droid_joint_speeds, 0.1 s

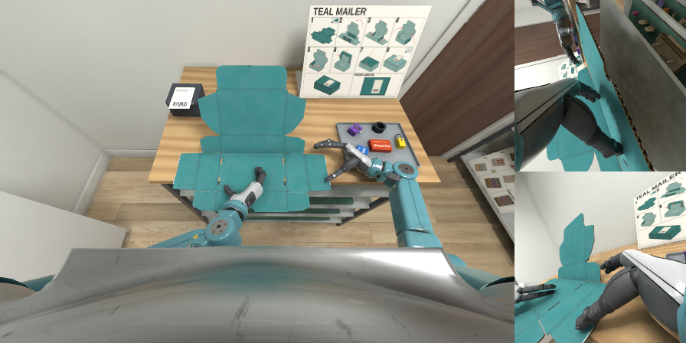R joints 11 20 11 71 103 -78 -32, 433 -220 33, -14 93 -34, 94 24 25, 96, tips 15 -12 123, 21 106 124, 4 107 125. L joints 10 23 -68 116 -48 -62 2, 376 48 14, 77 37 -53, -46 89 -5, 96, tips 14 9 122, 21 -102 125, 4 -106 125. Torso joints 332. Base. Head 0 62. Camera 123 0 548, 47 0 -88, 0 -100 0

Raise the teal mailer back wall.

[-0.77, -0.31, 0.41, 0.79, 0.22, 0.21, -0.45, 0.01, 0.003, 0.047, 0.009, 0.000, -0.067, 0.001, 0.000, -0.045, 0.000, 0.10, 0.18, 0.03, 0.51, 0.28, -0.06, -0.36, 0.12, 0.000, 0.000, 0.000, -0.001, 0.010, 0.000, 0.000, 0.009, 0.000, 0.000, 0.000, 0.000, 0.00, 0.00, 0.00]
